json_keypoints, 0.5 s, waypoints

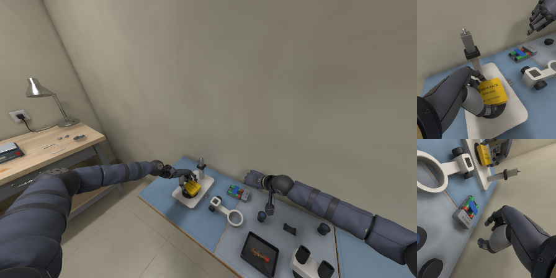R 641 -68 90, 53 -13 -84, 24 97 0, 22, tips 15 21 124, 15 73 126, 6 43 74, -10 41 66, -21 39 59. L 577 246 52, -14 -43 -89, -94 35 -2, 41, tips 15 -9 125, 16 -86 126, 6 -44 64, -9 -41 58, -21 -40 52. Camera 136 25 676, 80 23 -55, 27 -96 0
{"right": {"points": [577.1, -52.0, 190.5, 636.1, -87.9, 90.1, 646.1, -47.1, 90.2], "thumb": [15.3, 20.9, 124.3], "index": [15.3, 72.5, 125.7], "middle": [6.1, 43.3, 74.2], "ring": [-9.8, 40.7, 65.6], "little": [-21.0, 39.2, 59.5]}, "left": {"points": [594.5, 297.6, 159.2, 548.9, 256.1, 51.8, 605.9, 235.0, 53.0], "thumb": [14.8, -9.3, 124.6], "index": [15.9, -86.4, 125.5], "middle": [6.0, -43.8, 63.8], "ring": [-9.5, -40.9, 57.5], "little": [-21.2, -40.2, 52.1]}}

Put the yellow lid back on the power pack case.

{"right": {"points": [577.8, -51.0, 190.9, 635.7, -87.4, 90.1, 646.0, -46.7, 90.0], "thumb": [15.1, 21.0, 124.3], "index": [15.3, 72.2, 125.7], "middle": [6.0, 43.5, 74.5], "ring": [-9.8, 40.9, 64.9], "little": [-21.4, 39.2, 58.8]}, "left": {"points": [583.6, 215.2, 186.6, 545.4, 171.0, 79.3, 588.6, 155.7, 80.1], "thumb": [18.0, -50.5, 114.4], "index": [19.4, -44.2, 115.2], "middle": [6.0, -44.8, 63.1], "ring": [-10.2, -42.5, 55.9], "little": [-21.5, -42.0, 50.5]}}
